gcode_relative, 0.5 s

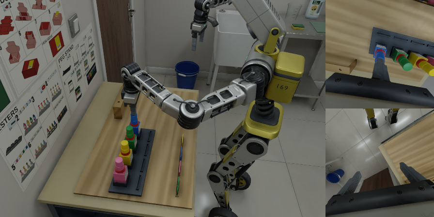R 389 -109 295, 0 0 -100, 0 100 0, 110. L 488 407 167, 0 0 -100, -31 95 0, 0. Base. Camera 19 1125 899, 32 -70 -64, -90 -43 2

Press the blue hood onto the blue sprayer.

T2 G91 G1 X-0.6 Y0.3 Z-21.0 A0.2 B0.3 C0.0 S0.0
